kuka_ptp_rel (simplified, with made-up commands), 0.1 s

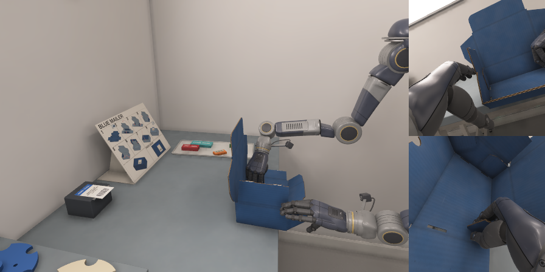R joints 0 28 1 54 37 -75 -85, 518 -95 816, 1 1 -100, 24 97 1, 0, tips 11 36 125, 20 48 124, 4 48 123, -12 47 121, -23 47 108. L joints -21 -31 5 86 15 29 6, 389 143 860, 70 -28 -66, -71 -11 -70, 96, tips 15 12 123, 21 -106 124, 4 -106 125, -13 -107 122, -28 -103 103. Torso joints 696. Base. Camera 482 865 1388, 25 -90 -35, -97 -26 -3

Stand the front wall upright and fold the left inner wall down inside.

L: PTP_REL {A1 -0.70, A2 0.57, A3 0.88, A4 2.83, A5 2.42, A6 -5.09, A7 -1.92}
